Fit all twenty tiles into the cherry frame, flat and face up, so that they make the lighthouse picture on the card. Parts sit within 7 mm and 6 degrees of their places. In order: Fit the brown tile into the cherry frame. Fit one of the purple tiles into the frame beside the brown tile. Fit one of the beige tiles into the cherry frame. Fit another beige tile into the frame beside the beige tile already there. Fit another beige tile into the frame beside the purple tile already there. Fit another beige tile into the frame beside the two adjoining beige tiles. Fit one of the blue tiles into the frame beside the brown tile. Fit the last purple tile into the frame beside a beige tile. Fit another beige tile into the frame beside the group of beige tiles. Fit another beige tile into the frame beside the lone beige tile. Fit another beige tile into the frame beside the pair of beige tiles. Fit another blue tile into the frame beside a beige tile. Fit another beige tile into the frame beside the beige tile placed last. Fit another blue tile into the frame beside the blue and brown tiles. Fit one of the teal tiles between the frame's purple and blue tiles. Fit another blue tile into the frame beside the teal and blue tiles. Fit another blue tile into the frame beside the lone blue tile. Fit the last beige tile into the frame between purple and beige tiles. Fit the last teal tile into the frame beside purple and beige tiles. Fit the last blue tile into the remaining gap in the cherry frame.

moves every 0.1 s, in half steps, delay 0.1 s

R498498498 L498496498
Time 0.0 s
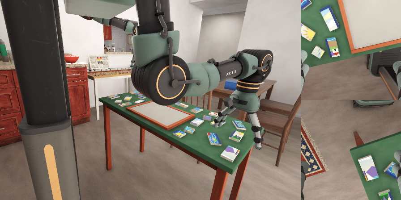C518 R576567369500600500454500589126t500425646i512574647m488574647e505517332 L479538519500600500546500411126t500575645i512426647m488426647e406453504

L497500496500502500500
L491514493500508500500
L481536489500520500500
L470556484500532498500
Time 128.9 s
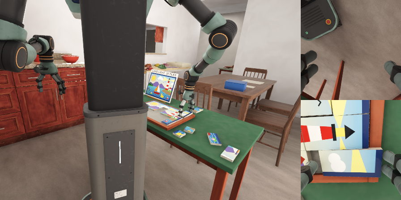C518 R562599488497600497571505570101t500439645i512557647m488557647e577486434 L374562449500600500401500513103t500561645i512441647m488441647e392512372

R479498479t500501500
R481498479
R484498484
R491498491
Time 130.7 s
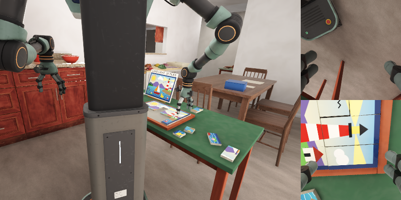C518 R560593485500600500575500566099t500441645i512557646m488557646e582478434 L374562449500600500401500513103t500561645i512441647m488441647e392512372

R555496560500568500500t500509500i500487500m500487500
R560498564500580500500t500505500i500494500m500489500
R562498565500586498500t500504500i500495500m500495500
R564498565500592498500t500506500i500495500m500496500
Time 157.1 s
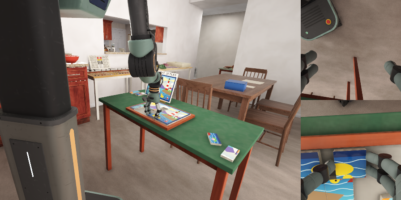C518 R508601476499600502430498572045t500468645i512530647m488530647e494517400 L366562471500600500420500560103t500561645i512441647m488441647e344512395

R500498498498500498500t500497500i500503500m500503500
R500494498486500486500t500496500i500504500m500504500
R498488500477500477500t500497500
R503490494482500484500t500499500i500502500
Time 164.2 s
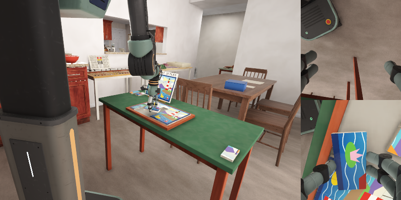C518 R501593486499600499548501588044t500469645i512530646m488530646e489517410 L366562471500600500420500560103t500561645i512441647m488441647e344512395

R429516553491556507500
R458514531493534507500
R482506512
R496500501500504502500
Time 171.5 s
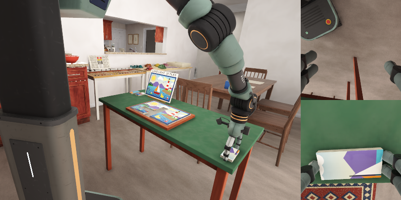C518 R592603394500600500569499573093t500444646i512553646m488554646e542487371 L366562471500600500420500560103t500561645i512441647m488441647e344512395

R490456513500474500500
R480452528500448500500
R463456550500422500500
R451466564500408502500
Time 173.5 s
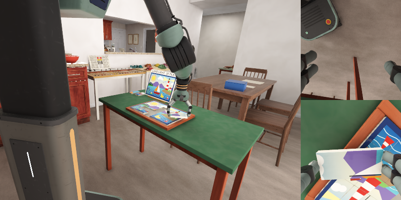C518 R543592466500600500400500499092t500444646i512554646m488554646e521509393 L366562471500600500420500560103t500561645i512441647m488441647e344512395

R446496574500450500500
R448496572500452500500
R446496574502450500500
R448500572502450500500
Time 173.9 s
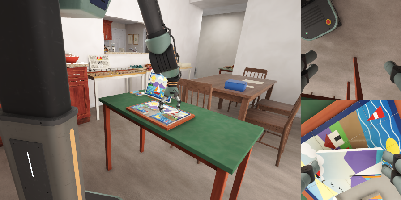C518 R532592482500600500407500462092t500444646i512554646m488554646e511513408 L366562471500600500420500560103t500561645i512441647m488441647e344512395

R448508574500450500500
R448514572500452500500
R463516550502466498500
R476516531502478498500
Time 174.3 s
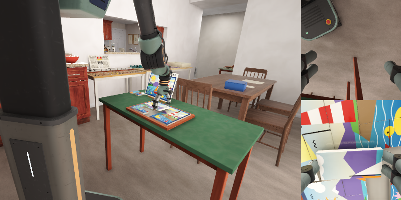C518 R522595497500600500425500434092t500444646i512554646m488554646e502511424 L366562471500600500420500560103t500561645i512441647m488441647e344512395

R491508511500490500500
hold
R501498496
hold
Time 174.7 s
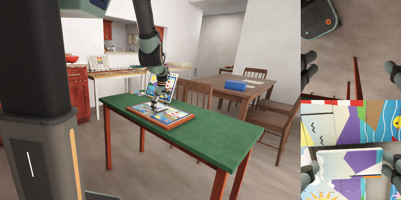C518 R521596498500600500428500430092t500444646i512554646m488554646e501510426 L366562471500600500420500560103t500561645i512441647m488441647e344512395

hold
hold
hold
R501498496
hold
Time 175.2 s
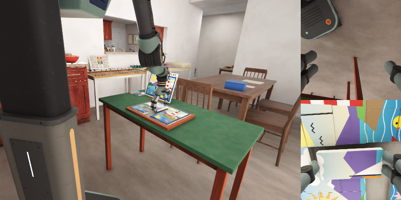C518 R521596498500600500428500431092t500444646i512554646m488554646e501510426 L366562471500600500420500560103t500561645i512441647m488441647e344512395

R500498498
hold
hold
R500502498
R501508496
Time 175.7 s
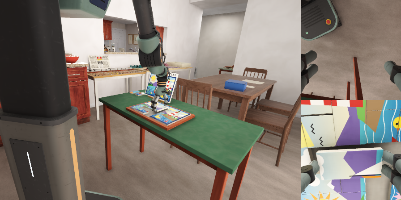C518 R521597498500600500428500431092t500444646i512554646m488554646e501510426 L366562471500600500420500560103t500561645i512441647m488441647e344512395

R500514498
R500516498
R500512498
R500504500
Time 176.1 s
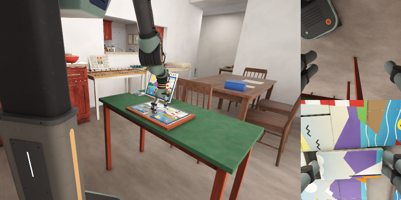C518 R521601498500600500428500431092t500444646i512554646m488554646e501510428 L366562471500600500420500560103t500561645i512441647m488441647e344512395

hold
R498498498
hold
hold
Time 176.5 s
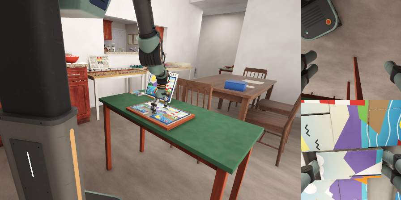C518 R521601498500600500428500431092t500444646i512554646m488554646e501510428 L366562471500600500420500560103t500561645i512441647m488441647e344512395

R500500498t500507501i500494501m500494501
Rt500502500i500498500m500498500
Rt500499500i500501500m500501500
R500498498502500498500t500498500i500502500m500502500
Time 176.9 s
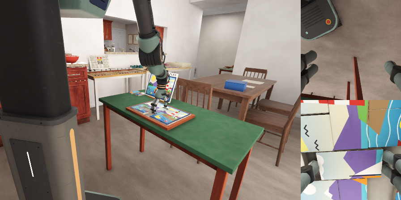C518 R521601498500600500428500431094t500443645i512554646m488554646e501509428 L366562471500600500420500560103t500561645i512441647m488441647e344512395

R500492498509500493500t500497500i500504500m500504500
R500486498514500488500t500496500i500504500m500505500
R506488503509500489500t500497500i500504500
R513494512t500499500m500502500
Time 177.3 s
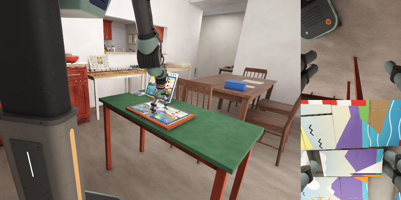C518 R521600498506600506428508431101t500440646i512558646m488558647e500512423 L366562471500600500420500560103t500561645i512441647m488441647e344512395

R518498518i500501500
R518500516
R513498512
R507496505
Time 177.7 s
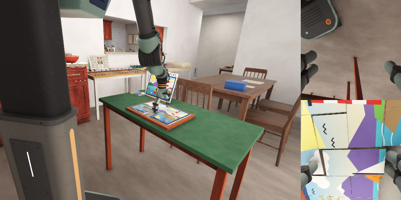C518 R525600502507600506428509431104t500439646i512560646m488560646e501510427 L366562471500600500420500560103t500561645i512441647m488441647e344512395

R504486501
R500478498500500502500
R498472498493500507500
R498470498486500512500
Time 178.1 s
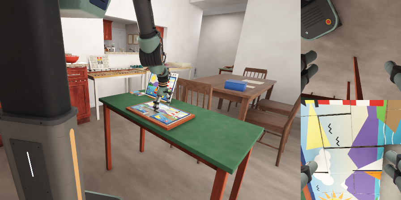C518 R525596502504600504428506431103t500439646i512560646m488560646e502509428 L366562471500600500420500560103t500561645i512441647m488441647e344512395

R500480498
R500492498498500504500
hold
hold
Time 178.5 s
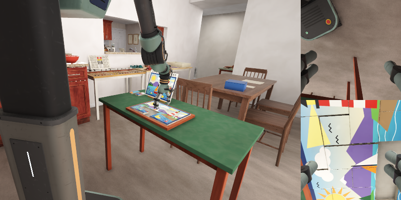C518 R525593502500600500428500431103t500439646i512560646m488560646e504508429 L366562471500600500420500560103t500561645i512441647m488441647e344512395

R492488481500502500500
R483476461500508500500
R474464438500514500500
R467456425500516500500
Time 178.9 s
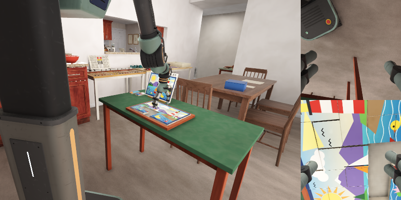C518 R522589495500600500424501435103t500439646i512560646m488560646e503513419 L366562471500600500420500560103t500561645i512441647m488441647e344512395

R463452414500518500500
R458446404498522502500
R455440397498524502500
R455438395500526500500
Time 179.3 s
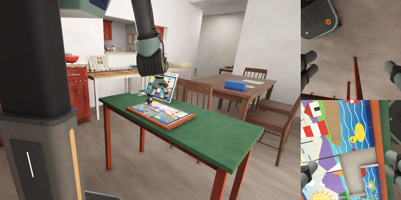C518 R513577475500600500415500447103t500439646i512560646m488560646e501516396 L366562471500600500420500560103t500561645i512441647m488441647e344512395

R453438393500526500500
R455440395498526502500
R460446406498524502500
R472462434498518502500
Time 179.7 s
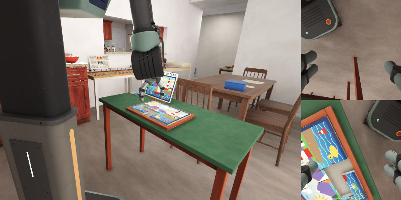C518 R503565453501600501407501464103t500439646i512560646m488560646e499513374 L366562471500600500420500560103t500561645i512441647m488441647e344512395

R483480461498510502500
R494492487
hold
R500500500500500500500
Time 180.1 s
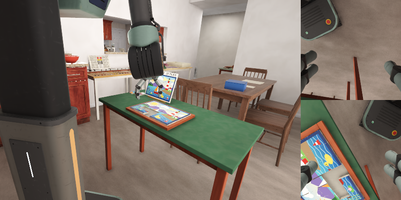C518 R501562449500600500405500468103t500439646i512560646m488560646e498512370 L366562471500600500420500560103t500561645i512441647m488441647e344512395

R500500498
hold
B500500499
B500502495
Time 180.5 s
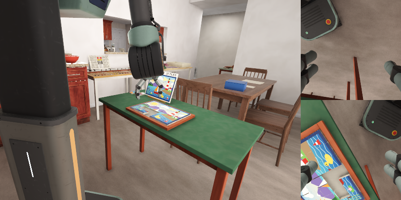C518 R501562448500600500405500468103t500439646i512560646m488560646e498512370 L366562471500600500420500560103t500561645i512441647m488441647e344512395

B500505489
B500508483
B500510477
B500512471
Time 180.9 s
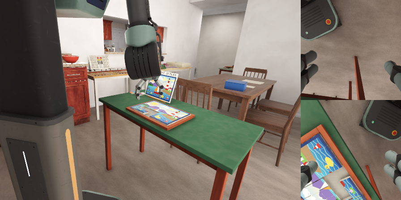C518 R501562445500600500404500472103t500439646i512560646m488560646e494512367 L367562474500600500423500563103t500561645i512441647m488441647e341512399

B501515464
B501518459
B501520454
B501522450
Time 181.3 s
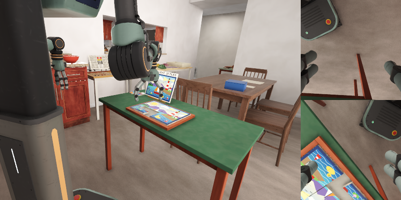C518 R500562437500600500401500484103t500439646i512560646m488560646e484512360 L370562482500600500431500572103t500561645i512441647m488441647e336512411

B501524443
B501525440
B501528435
B502530431
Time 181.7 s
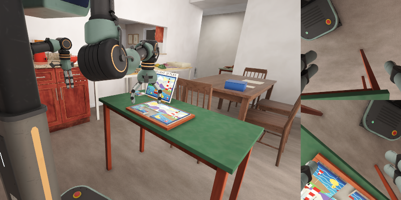C518 R497562425500600500400500502103t500439646i512560646m488560646e467512352 L377562492500600500445500584103t500561645i512441647m488441647e331512428

B502531427
B502532424
B502532424
B503534420
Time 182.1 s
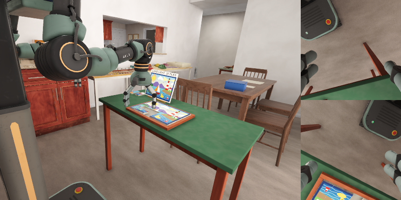C518 R490562411500600500403500525103t500439646i512560646m488560646e444512346 L388562503500600500465500594103t500561645i512441647m488441647e329512452

B503536416
B503536415
B503536415
B503537414
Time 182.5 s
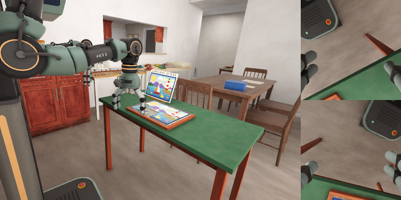C518 R478562397500600500413500548103t500439646i512560646m488560646e418512346 L404562513500600500490500600103t500561645i512441647m488441647e333512478

B502536415
B503536414
B503536415
B503535419
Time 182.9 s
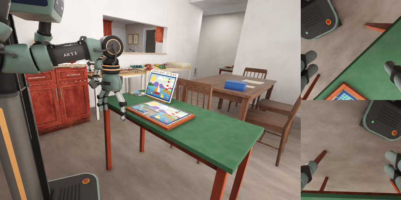C518 R464562387500600500428500569103t500439646i512560646m488560646e392512353 L421562518500600500516500599103t500561645i512441647m488441647e344512502

B502535418
B502533421
B502532423
B502531428
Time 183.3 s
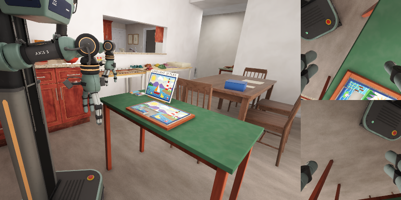C518 R448562381500600500447500585103t500439646i512560646m488560646e370512366 L438562518500600500539500592103t500561645i512441647m488441647e359512522

B502530431
B502528434
B502527437
B501524442
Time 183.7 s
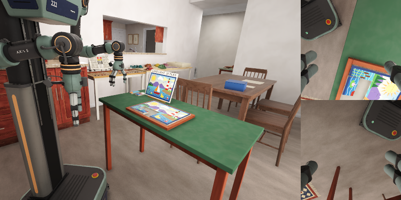C518 R434562380500600500465500594103t500439646i512560646m488560646e355512380 L452562516500600500557500582103t500561645i512441647m488441647e375512535

B501522448
B501520453
B501518457
B500515464
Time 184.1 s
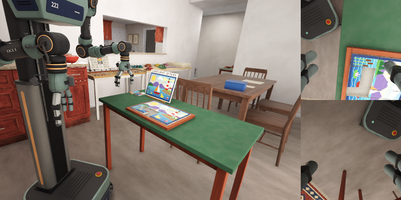C518 R424562380500600500479500598103t500439646i512560646m488560646e346512392 L461562512500600500568500573103t500561645i512441647m488441647e388512542

B500513469
B500511474
B500508481
B500506487
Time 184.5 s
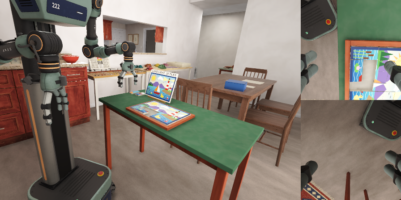C518 R418562381500600500487500599103t500439646i512560646m488560646e341512399 L466562510500600500574500567103t500561645i512441647m488441647e396512545

B500503493
hold
hold
L498502514500496500500t500501500i500498500m500498500
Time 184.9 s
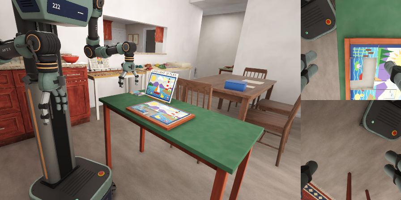C518 R417562381500600500488500599103t500439646i512560646m488560646e341512400 L467562509500600500575500566103t500561645i512441647m488441647e397512546

L498508532500492500500
L499516556500484500500
L500522575500478500500t500501500
L499526585500472500500
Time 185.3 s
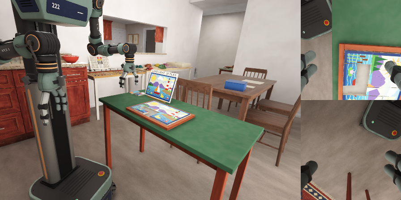C518 R417562381500600500488500599103t500439646i512560646m488560646e341512400 L467565520500600500567500574106t500562645i512439647m488439647e401504563

L499526585500468500500
L500522581500466500500
L498522580500462500500
L497524582500456498500
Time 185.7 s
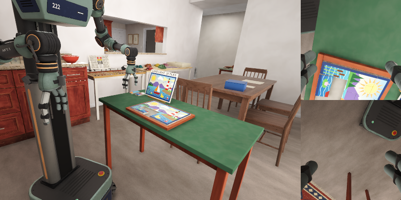C518 R417562381500600500488500599103t500439646i512560646m488560646e341512400 L467571538499600501545500589106t500562645i512439647m488439647e409486584

L499524583498454498500
L499524583498450500500
L500524581500446500500
L498524580500438500500
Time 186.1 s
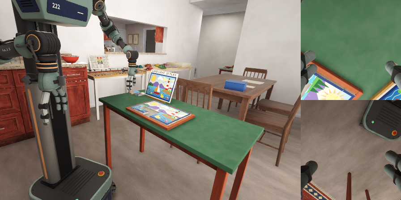C518 R417562381500600500488500599103t500439646i512560646m488560646e341512400 L467577557500600500509500600106t500562645i512439647m488439647e417469593

L498522578500434500500
L498522580502426500500
L497524582502420500500
L497524582500414500500
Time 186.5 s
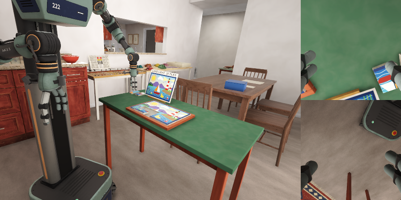C518 R417562381500600500488500599103t500439646i512560646m488560646e341512400 L467583575500600500454500589106t500562645i512439647m488439647e420464595

L498524580500410498500
L498524580502404498500
L497524582502400500500
L500522581500398500500
